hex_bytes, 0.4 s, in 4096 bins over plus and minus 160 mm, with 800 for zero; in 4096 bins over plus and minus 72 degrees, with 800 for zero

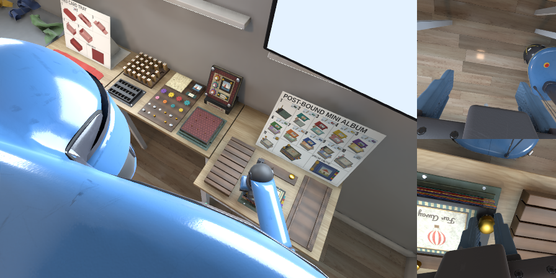R 169 860 209, -1 100 0, -98 -1 17, 23. L -467 738 502, 0 100 0, 84 0 -54, 94. Base. Camera 938, 0 88 47, 100 0 0

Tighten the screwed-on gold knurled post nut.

7FF7FF8047FA7FBC57FFF800800800800800800000800800800
